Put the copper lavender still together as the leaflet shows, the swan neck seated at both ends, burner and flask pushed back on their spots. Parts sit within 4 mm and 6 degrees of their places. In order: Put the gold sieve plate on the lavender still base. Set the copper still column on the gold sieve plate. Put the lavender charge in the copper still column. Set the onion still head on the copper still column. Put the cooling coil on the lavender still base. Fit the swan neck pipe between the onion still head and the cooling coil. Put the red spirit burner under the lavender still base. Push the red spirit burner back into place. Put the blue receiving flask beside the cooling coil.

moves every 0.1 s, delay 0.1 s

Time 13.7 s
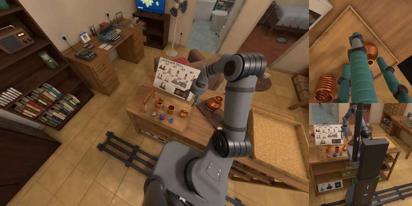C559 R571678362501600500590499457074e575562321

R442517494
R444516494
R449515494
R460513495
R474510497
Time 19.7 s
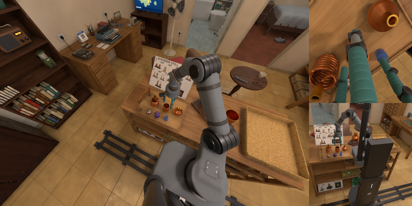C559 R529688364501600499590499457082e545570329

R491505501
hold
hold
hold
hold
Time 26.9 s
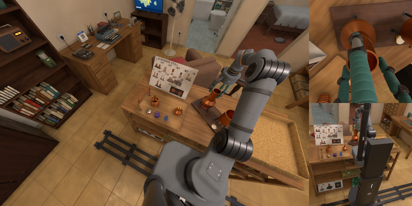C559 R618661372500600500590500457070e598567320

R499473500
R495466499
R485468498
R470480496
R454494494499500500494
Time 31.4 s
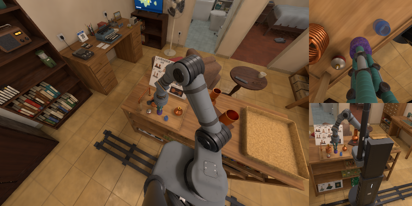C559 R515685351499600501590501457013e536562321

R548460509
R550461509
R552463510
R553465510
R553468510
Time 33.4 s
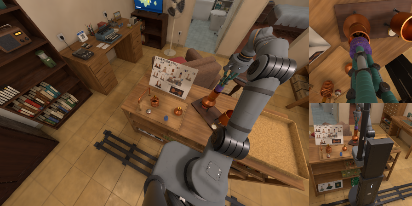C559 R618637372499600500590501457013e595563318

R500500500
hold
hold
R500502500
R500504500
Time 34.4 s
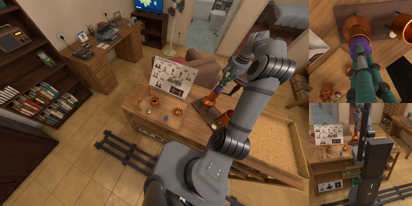C559 R618641372500600500590500457013e596563318

R500505500
R499505500
R500505500
R500503500
hold
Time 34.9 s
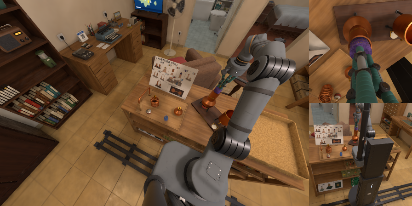C559 R618643372500600500590500457013e596563318

hold
R500508499
R500518499
R500524500
R500525500
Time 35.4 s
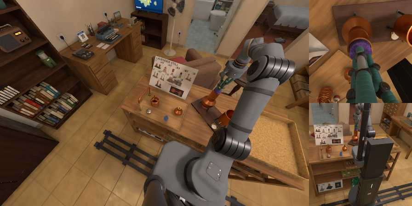C559 R618650372500600500590500457013e597564319

R500522500
R499516499
R500511499
R500507500
R500504500
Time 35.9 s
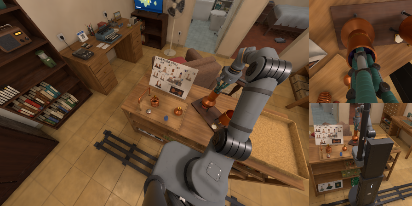C559 R618658371500600500590500457013e597566320

hold
hold
R500501500500499500510
R500501500500499500504
R500494500
R500482500
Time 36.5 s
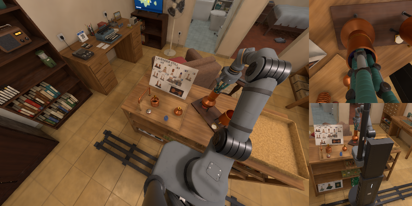C559 R618658371500600500591500458017e597566320

R497473499
R491472498
R480480495499501500504
R464493491
R452506489499500500509
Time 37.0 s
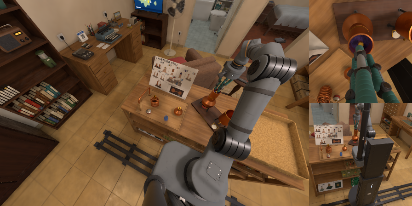C559 R612647370500600500590500457020e591559315

R445516487
R445523486500500500510e477491492
R446528486
R450530486500500501510
R450533487
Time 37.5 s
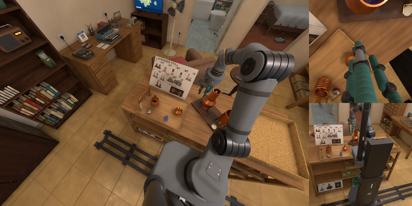C559 R584658363501600500590499457035e578555313

R450535488500500500508
R451537488
R457536489
R463536490
R473531493
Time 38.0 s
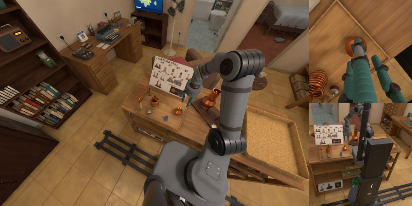C559 R561675357501600500590499457046e566558319

R484522495
R494512498
R498505499
hold
hold
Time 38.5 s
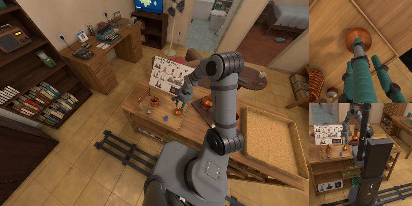C559 R553686355501600500590499457046e560563324

hold
R501511500500500501500
R501521500
R501521500
R500514501500500501466
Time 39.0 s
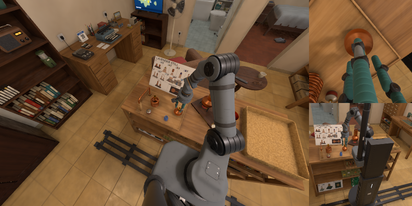C559 R553692355500600500590500457046e560567327

R500508500
hold
R500501500
hold
hold
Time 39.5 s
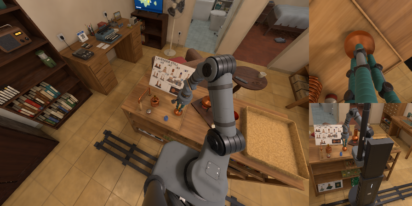C559 R553694355499600500590501457022e560569329

R501487500
R503472501
R511457504
R520448505
R529444508
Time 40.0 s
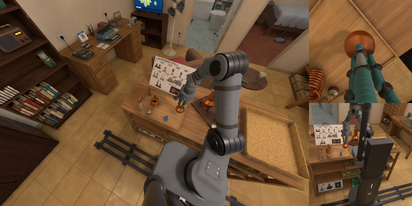C559 R556681356499600500590501457021e563562323

R534445511500500499500
R538447513
R540448513
R541450514
R543452514
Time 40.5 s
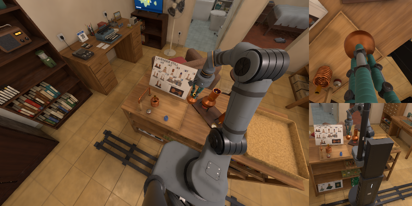C559 R577650363499600500590501457021e575552309

R546454514
R549457514
R552462514500500499500
R555469513
R554483511
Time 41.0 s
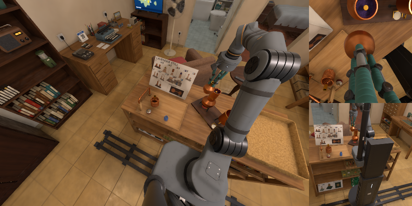C559 R603628369499600500591501458021e587556313

R549497507
R533507504
R517511502
R505507501
R501502500500500499500
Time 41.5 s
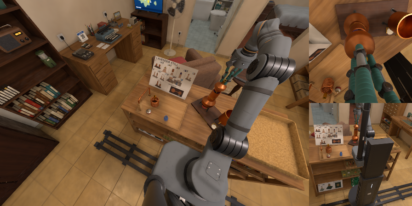C559 R618630371500600500591500458021e595562318

hold
hold
R500501500
R500502500
R501504500
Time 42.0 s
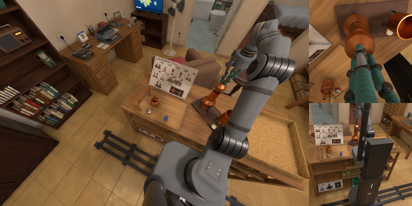C559 R618631371500600500590500457021e595562318

R502504500
R501504500
R501504500
R500505500
R500505500
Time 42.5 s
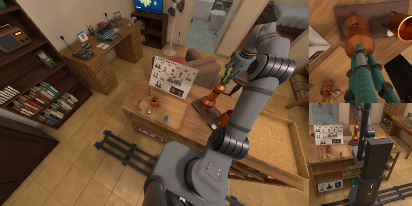C559 R618634372500600500590500457021e595562318

R500504500
R500504500
R500504500
R500504500
R500504500
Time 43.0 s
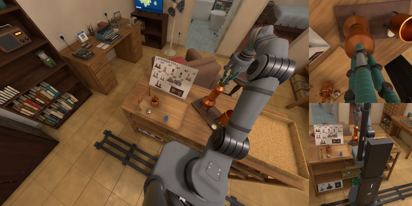C559 R618636372500600500590500457021e595562318

R500504500
R500499500
hold
hold
hold
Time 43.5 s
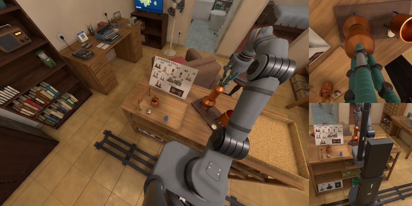C559 R618636372500600500590500457021e595562318

hold
hold
R500500500500500500510
hold
R500500499
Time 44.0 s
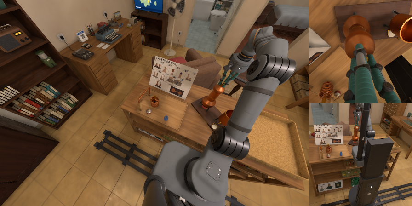C559 R618636372500600500590500457025e595562318

hold
hold
R500492500
R500480500
R494476501
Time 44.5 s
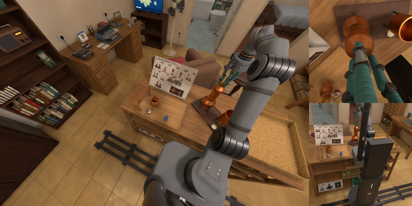C559 R618632371500600500590500457032e595562318

R486480501
R471492503500498500500
R456504506500496500500
R444514507499494500500
R441520507500493500505
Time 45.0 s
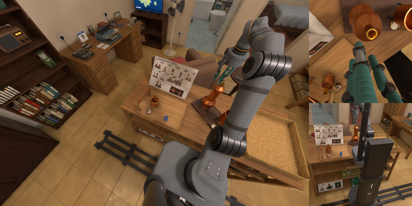C559 R601630374500600500593500462032e585558317

R441524507500491500500
R442526506500489500500
R441527506500488500500
R442526506500489501505
R441527506500488501500
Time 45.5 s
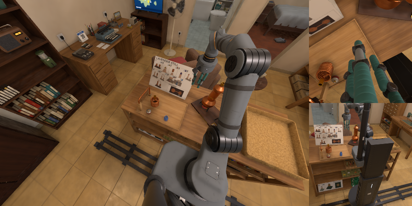C559 R569644377501600499598499481040e569557320

R443527505501488501500
R441528505501487501500
R443527504500488500504
R442526504500489500500
R442525503501489501500
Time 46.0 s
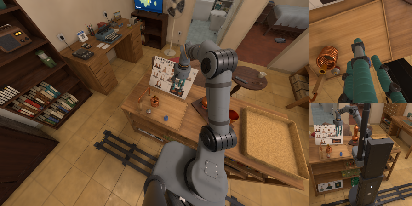C559 R538659380501600499600499503045e552563328

R441525502501490501500
R442525501501492501500
R444524501501493500500
R450522501501495500500
R462518500500497501500
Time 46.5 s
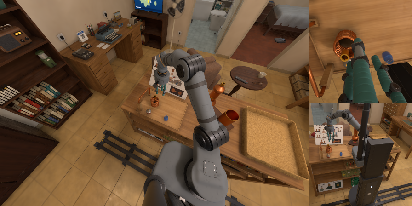C559 R508672380501600500598499517045e531573333

R477513500
R490507500
R497503500
hold
hold
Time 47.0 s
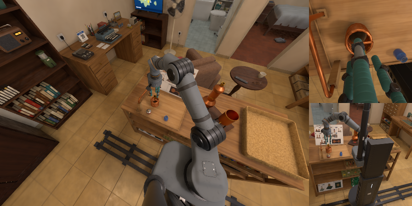C559 R501676380500600500598500518045e527577334

R500507499501500500500
R500515498
R500520498
R500519499e502512502
R500514500e502511502
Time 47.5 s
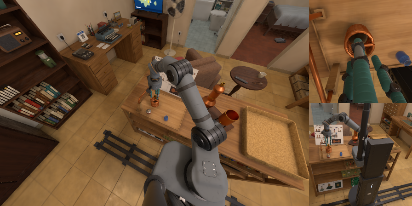C559 R501683380500600500598499518045e527580335

R501508501500500501467e501504502
R500504500e500501502
R499503500e501501500
R500501500
hold
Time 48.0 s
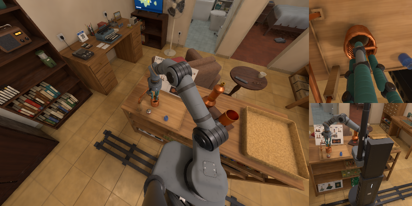C559 R501686380500600500598500518023e527582336

hold
hold
R501488500
R504474498
R515461493500501500500
